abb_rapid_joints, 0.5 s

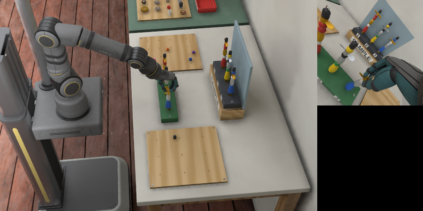R joints -29 -9 -43 120 9 32 -25, 455 -72 138, 0 0 -100, 100 5 0, 8, tips 12 29 105, 21 50 106, 6 50 105. Torso joints 492. Base. Camera 360 -1191 1286, 3 67 -74, 100 -8 -3
MoveAbsJ [-29.0,-8.9,-43.1,119.7,9.2,31.6,-25.0], vmax, fine, tool0;
g_MoveTo 8.1;
Set_thumb [12.5,29.3,105.0];
Set_index [20.6,49.7,105.9];
Set_middle [5.8,50.4,105.4];
Set_torso [491.7];
Set_base [0.0,0.0,0.0];

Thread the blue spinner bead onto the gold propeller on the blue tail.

MoveAbsJ [-27.7,-10.5,-39.9,115.6,5.2,36.7,-20.1], vmax, fine, tool0;
g_MoveTo 35.8;
Set_thumb [12.4,14.8,105.0];
Set_index [20.6,63.9,105.9];
Set_middle [5.8,64.1,105.4];
Set_base [-0.1,-0.1,0.0];
